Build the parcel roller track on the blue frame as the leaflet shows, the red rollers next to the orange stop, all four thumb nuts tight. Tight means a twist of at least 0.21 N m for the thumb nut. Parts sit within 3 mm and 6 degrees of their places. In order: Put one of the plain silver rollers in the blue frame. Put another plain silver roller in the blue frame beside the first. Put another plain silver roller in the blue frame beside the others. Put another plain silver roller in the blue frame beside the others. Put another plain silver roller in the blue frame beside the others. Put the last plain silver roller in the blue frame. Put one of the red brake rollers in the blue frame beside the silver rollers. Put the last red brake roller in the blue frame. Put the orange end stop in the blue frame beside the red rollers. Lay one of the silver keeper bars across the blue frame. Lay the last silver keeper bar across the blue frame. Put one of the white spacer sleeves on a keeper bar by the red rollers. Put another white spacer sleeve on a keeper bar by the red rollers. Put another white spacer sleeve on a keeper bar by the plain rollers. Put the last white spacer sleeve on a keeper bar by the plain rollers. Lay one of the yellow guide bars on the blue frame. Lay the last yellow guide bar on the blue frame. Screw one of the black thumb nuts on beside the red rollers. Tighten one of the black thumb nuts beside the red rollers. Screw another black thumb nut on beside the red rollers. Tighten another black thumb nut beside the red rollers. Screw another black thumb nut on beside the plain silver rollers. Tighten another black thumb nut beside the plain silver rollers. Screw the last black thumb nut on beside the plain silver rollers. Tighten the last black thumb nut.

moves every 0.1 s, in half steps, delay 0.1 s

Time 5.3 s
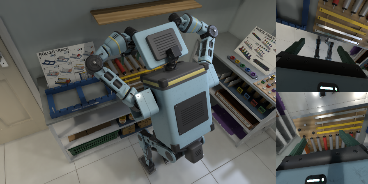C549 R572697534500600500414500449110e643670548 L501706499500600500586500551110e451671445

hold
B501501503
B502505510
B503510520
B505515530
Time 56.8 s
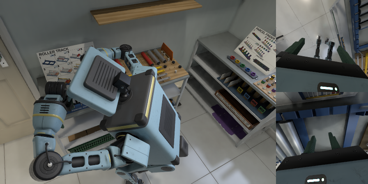C549 R426761495500600499583501555043e492714536 L422706380500600501518499598110e430672306

hold
hold
B498498498
B493492492
R501500503 B486483484
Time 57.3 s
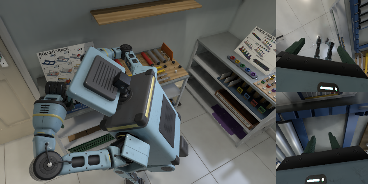C549 R429761498500600500584500554043e494714537 L424706382500600501520499598110e430672308

B479476477
B475472472
B474471471
B476473473
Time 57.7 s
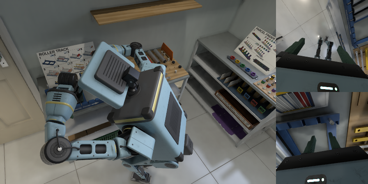C549 R449761514500600500588501548043e518714548 L435706399500600500527500596110e436672325

B480477477
B486484484
hold
hold
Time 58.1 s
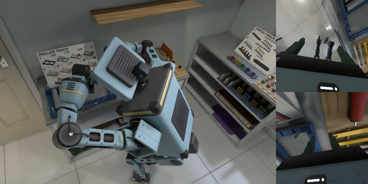C549 R463761524499600499590501544043e533714555 L444706410500600500531500595110e440672335

hold
hold
hold
hold
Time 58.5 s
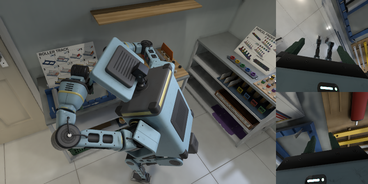C549 R462761523500600500590501544043e532714554 L442706409500600500531500595110e440672335

hold
hold
hold
R518494513500500500513
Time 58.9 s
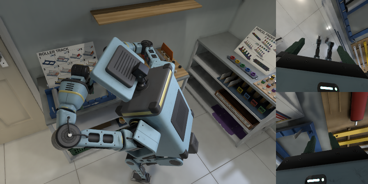C549 R462761523500600500590501544043e532714554 L442706409500600501531500595110e440672335

R535490528
R556488545
R572490558
R580492564
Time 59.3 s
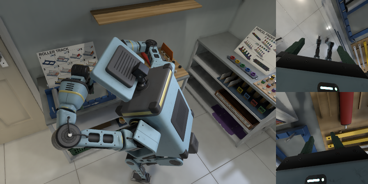C549 R473759532499600500590501544056e546712557 L442706409500600501531499595110e440672335

R581494566
R579496565
R580498564
R582498565
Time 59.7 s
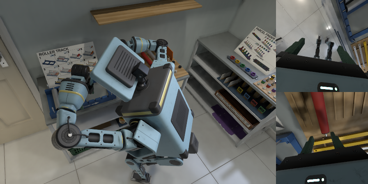C549 R490758546499600500590501544056e567710555 L442706409500600501531499595110e440672335

R582498565
R581498566
R579498565e573492473
R581498566e565496472
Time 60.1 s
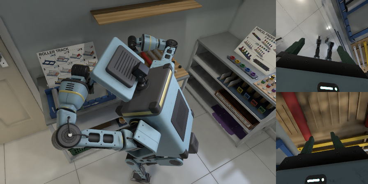C549 R507757560499600500590501544056e584707550 L442706409500600501531499595110e440672335

R580500564
R580502564
R579500565
R581498566503498499500e539496475
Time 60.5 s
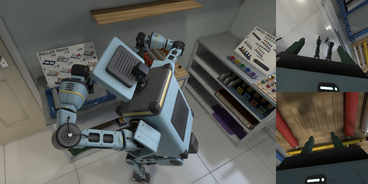C549 R525758575499600499590501544056e596705544 L442706409500600501531499595110e440672335

R582500565e536500476
R582500565e528498480
R579500565e521496484
R577500562e514500489
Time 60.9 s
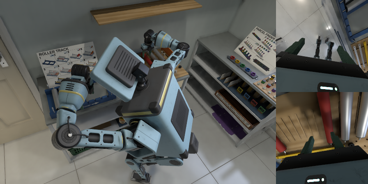C549 R542758589499600500589500545056e602705540 L443706409500600501531499595110e440672335

R572500558e511498492
R561500548e503500499
R546500538
R532500527
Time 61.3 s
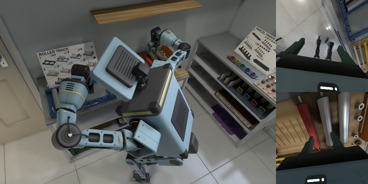C549 R556758600499600500590500545056e603705539 L442706409500600501531499595110e440672335

R523500518
R513498511
hold
R501500503
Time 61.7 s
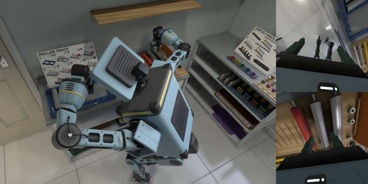C549 R558757602500600501589500545056e603705539 L442706409500600501531499595110e440672335

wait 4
R498500499
hold
R498500499
hold
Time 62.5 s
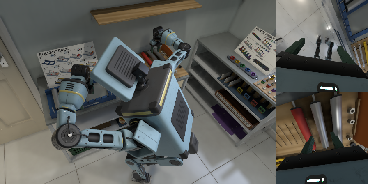C549 R558757602500600501590500545056e603705539 L442706409500600501531500595110e440672335

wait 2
R498518499
R496538500
R497556501
R499564502e496512505
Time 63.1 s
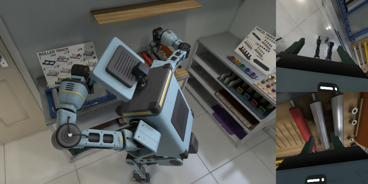C549 R557763602500600501589500545056e603705539 L442706409500600501531499595110e440672335

R500556500e496510505
R500544500500500500500e496510505
R501528498
R500514500
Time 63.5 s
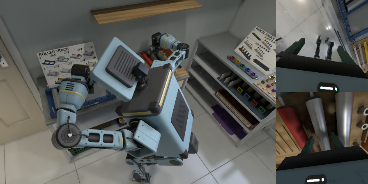C549 R557774602500600500589500545056e602707540 L442706409500600501531499595110e440672335

hold
hold
hold
R500500500500500500471
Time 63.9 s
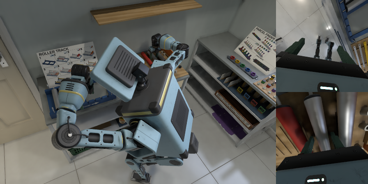C549 R557775602500600501590500545056e602707540 L442706409500600501531500595110e440672335

hold
hold
hold
hold
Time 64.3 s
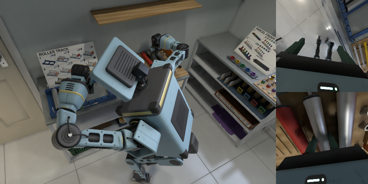C549 R557775602500600501590500545037e602707540 L442706409500600501531499595110e440672335

hold
R500488500
R500468500
R495448493
R480430481
R461430465e504496497
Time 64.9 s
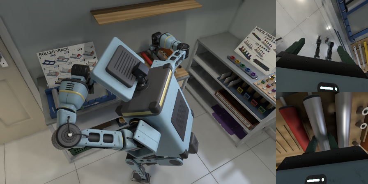C549 R557767601500600501590500545037e603705539 L443706409500600500531500595110e440672335

R443440448
R429452436
R423462429
R420468427e482502514
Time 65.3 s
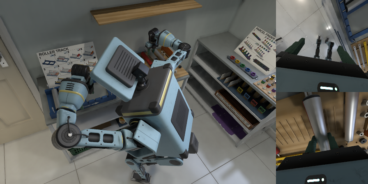C549 R542755588500600501590499545037e602704539 L442706409500600500531500595110e440672335

R420472427e475510519
R420478427
R418480426
R419484425
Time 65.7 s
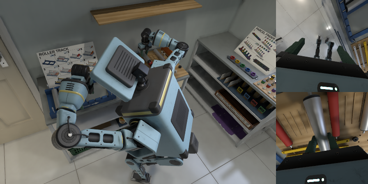C549 R527750574500600501590500545037e596705544 L443706409500600500531500595110e440672335

R418486426
R418488426
R420490427
R419490425499500502500
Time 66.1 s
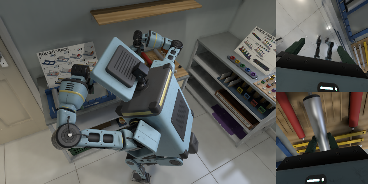C549 R507747556500600501590500545037e583706551 L442706409500600500531500595110e440672335

R419492425
R419494425
R418496426
R416498426e396510516
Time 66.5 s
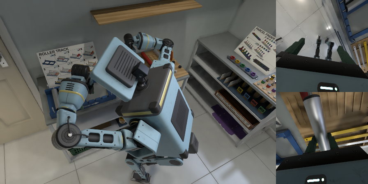C549 R492746542500600500590500544037e564709556 L442706409500600500531500595110e440672335

R418498426e392504507
R418498426e391506500
R418498426e394504493
R415498427
